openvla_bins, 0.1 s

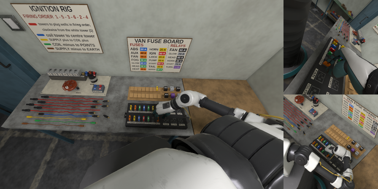R 117 139 685, 0 58 82, -100 -4 3, 20, tips 15 32 125, 25 68 127, 7 66 127, -10 40 66, -21 39 60. Base. Head -25 55. Camera 720, 0 -57 -82

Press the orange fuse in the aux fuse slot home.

128 113 137 128 128 128 50 128 128 128 127 125 127 127 126 127 128 128 128 128 128 128 128 128 128 128 128
